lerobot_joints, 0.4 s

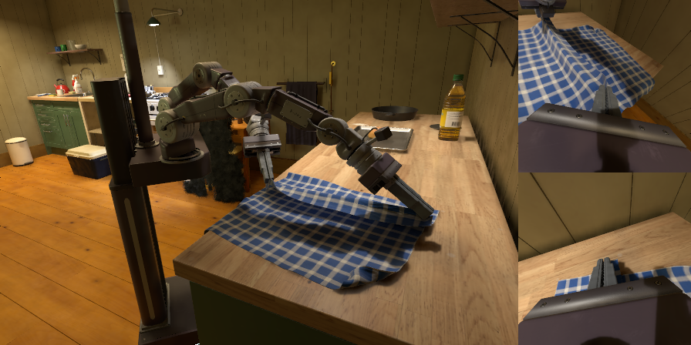R joints 48 66 47 -14 13 15, 537 -745 973, 50 -64 -58, -79 -62 0, 2. L joints -58 55 72 83 32 -107, 289 -429 972, -10 -82 -56, -99 12 0, 2. Torso joints 639. Camera 52 -1214 1297, 24 90 -35, 96 -28 -5
{"right_j1.pos": 48.3, "right_j2.pos": 65.7, "right_j3.pos": 47.0, "right_j4.pos": -13.9, "right_j5.pos": 13.1, "right_j6.pos": 15.5, "right_grip.pos": 2, "left_j1.pos": -57.7, "left_j2.pos": 54.5, "left_j3.pos": 72.4, "left_j4.pos": 83.2, "left_j5.pos": 31.8, "left_j6.pos": -106.6, "left_grip.pos": 2, "t1.pos": 638.5}

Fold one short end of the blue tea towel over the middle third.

{"right_j1.pos": 48.0, "right_j2.pos": 65.3, "right_j3.pos": 47.3, "right_j4.pos": -14.7, "right_j5.pos": 13.2, "right_j6.pos": 16.4, "right_grip.pos": 4, "left_j1.pos": -57.2, "left_j2.pos": 54.1, "left_j3.pos": 72.3, "left_j4.pos": 82.0, "left_j5.pos": 32.4, "left_j6.pos": -105.6, "left_grip.pos": 3, "t1.pos": 638.7}
